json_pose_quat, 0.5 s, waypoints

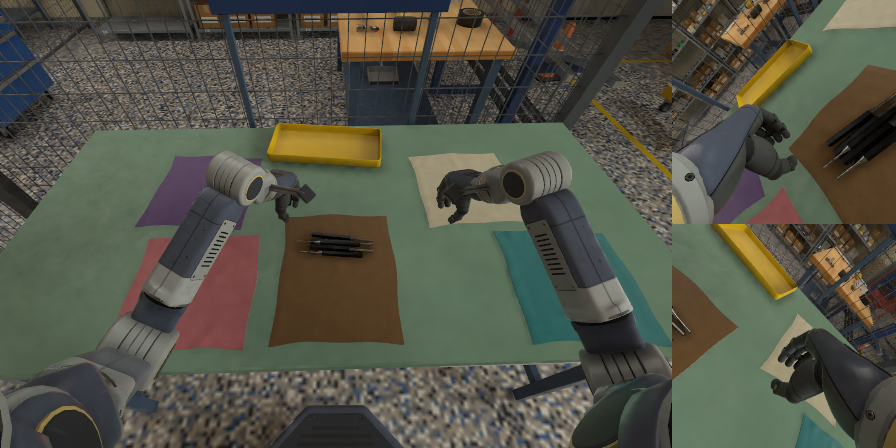R 541 -252 943, 2 0 -100, 98 20 2, 29, tips 15 25 124, 21 68 125, 4 69 125, -13 70 122, -28 72 109. L 556 106 929, 3 -1 -100, -97 26 -3, 30, tips 15 -24 124, 21 -69 125, 4 -70 125, -12 -70 122, -28 -73 109. Base. Head 0 52. Camera 109 -1 1453, 61 0 -79, 0 -100 0
{"right": {"position": [0.541, -0.252, 0.943], "rotation": [0.006, 0.631, 0.776, 0.007], "gripper": 0.029, "thumb": [0.015, 0.025, 0.124], "index": [0.021, 0.068, 0.125], "middle": [0.004, 0.069, 0.125], "ring": [-0.013, 0.070, 0.122], "little": [-0.028, 0.072, 0.109]}, "left": {"position": [0.556, 0.106, 0.929], "rotation": [0.007, -0.610, 0.792, -0.012], "gripper": 0.030, "thumb": [0.015, -0.024, 0.124], "index": [0.021, -0.069, 0.125], "middle": [0.004, -0.070, 0.125], "ring": [-0.012, -0.070, 0.122], "little": [-0.028, -0.073, 0.109]}, "base": [0.000, 0.000, 0.000], "head": [-0.001, 0.909]}

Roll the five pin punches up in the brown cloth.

{"right": {"position": [0.559, -0.145, 0.932], "rotation": [0.010, 0.614, 0.789, 0.010], "gripper": 0.031, "thumb": [0.015, 0.023, 0.125], "index": [0.022, 0.070, 0.126], "little": [-0.028, 0.073, 0.109]}, "left": {"position": [0.568, 0.098, 0.900], "rotation": [0.010, -0.609, 0.793, -0.015], "gripper": 0.032, "thumb": [0.015, -0.023, 0.124], "index": [0.021, -0.070, 0.125]}}
